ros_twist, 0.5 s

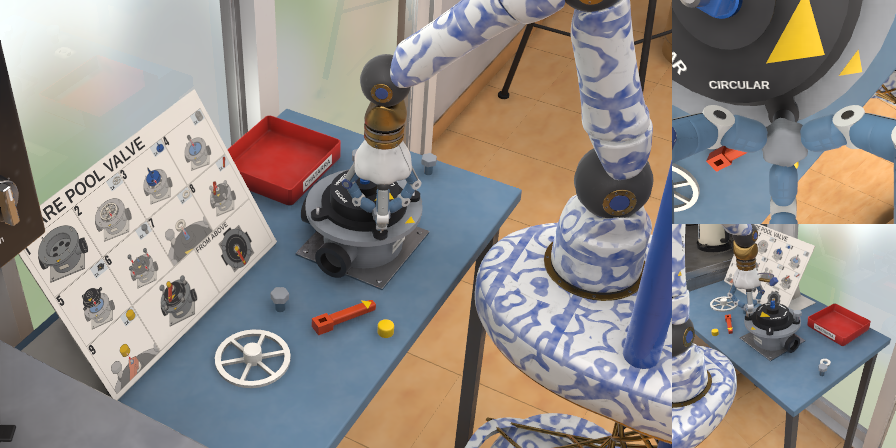R 383 112 132, 0 0 -100, -100 2 0, 23, tips 0 -20 131, 17 10 132, -17 9 132. Base. Camera -188 1262 1195, 38 -66 -64, -87 -49 0

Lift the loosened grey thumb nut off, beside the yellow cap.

twist: {linear: {x: 0.000, y: 0.000, z: 0.003}, angular: {x: 0.00, y: 0.00, z: 0.06}}
gripper: {position: 0.008}
thumb: {thumb_x: 0.000, thumb_y: -0.005, thumb_z: 0.003}
index: {index_x: 0.003, index_y: 0.003, index_z: 0.004}
middle: {middle_x: -0.008, middle_y: 0.004, middle_z: 0.007}
cmd_vel: {linear: {x: 0.000, y: 0.000}, angular: {z: 0.000}}
